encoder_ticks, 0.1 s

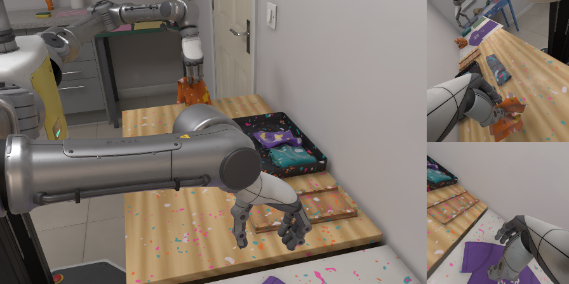R joints 87 110 -94 105 -81 48 -168, 515 -496 981, -8 0 -100, 100 0 -8, 59, tips 12 13 134, 25 88 135, 7 88 135, -11 89 131. L joints 58 84 -44 118 112 -78 -41, 531 342 964, 2 23 -97, -3 97 23, 0, tips 17 -44 133, 25 -59 135, 6 -61 135, -11 -55 132. Torso joints 631. Base. Camera 350 -932 1427, 17 85 -49, 98 -22 -4
3040,3299,979,3238,1128,2597,139,59,12,13,134,25,88,135,7,88,135,-11,89,131,2705,3001,1546,3390,3324,1165,1581,0,17,-44,133,25,-59,135,6,-61,135,-11,-55,132,631,0,0,2048

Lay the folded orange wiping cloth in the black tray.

3040,3299,979,3237,1130,2597,138,59,13,13,134,25,88,135,7,89,135,-11,88,131,2755,2933,1532,3337,3291,1117,1590,0,18,-52,130,24,-54,133,7,-59,134,-11,-55,132,631,0,0,2048
